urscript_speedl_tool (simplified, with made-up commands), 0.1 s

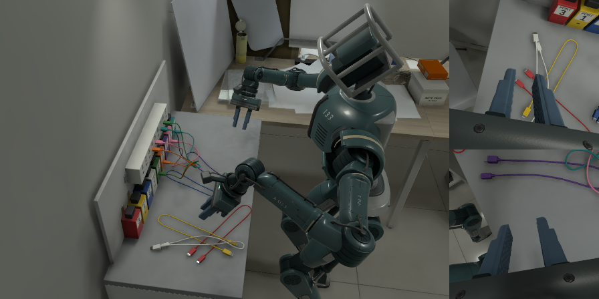R 78 1023 1336, -23 82 -52, -91 0 41, 31. L -40 916 793, -57 82 7, 13 0 99, 22. Base. Camera 1175, 1 65 76, 100 -2 0

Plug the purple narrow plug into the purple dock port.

right: speedl(in_tool([0.066, -0.044, 0.110, 0.39, -0.02, -0.58]), a=5)
right: rq_move(183)
left: speedl(in_tool([0.000, 0.000, 0.000, 0.00, 0.00, 0.00]), a=5)
left: rq_move(204)
set_base([0.000, 0.000, 0.00])
